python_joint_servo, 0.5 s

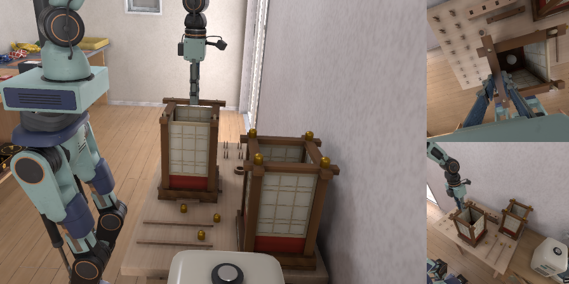R joints -34 19 -33 125 16 39 -8, 409 33 287, 0 0 -100, -3 -100 0, 21. Torso joints 432. Base. Camera 473 -1001 601, 0 91 -41, 100 2 4
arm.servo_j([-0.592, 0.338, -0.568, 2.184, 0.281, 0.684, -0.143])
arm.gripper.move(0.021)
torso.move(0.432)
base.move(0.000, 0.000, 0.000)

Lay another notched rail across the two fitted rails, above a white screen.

arm.servo_j([-0.585, 0.349, -0.558, 2.197, 0.297, 0.653, -0.154])
arm.gripper.move(0.009)
